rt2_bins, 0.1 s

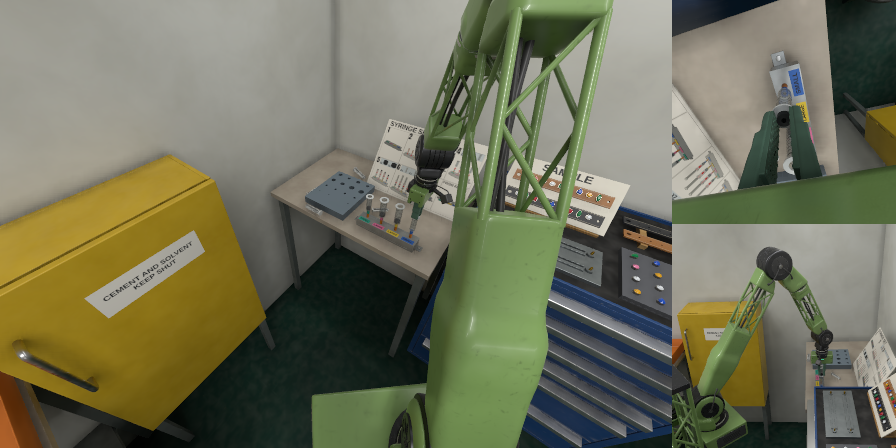R 658 -138 133, 0 0 -100, -74 67 0, 14. Base. Head -5 44. Camera 22 187 741, 72 -6 -69, -9 -100 0

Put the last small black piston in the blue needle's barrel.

0 128 128 128 128 130 128 196 128 128 128 128 128
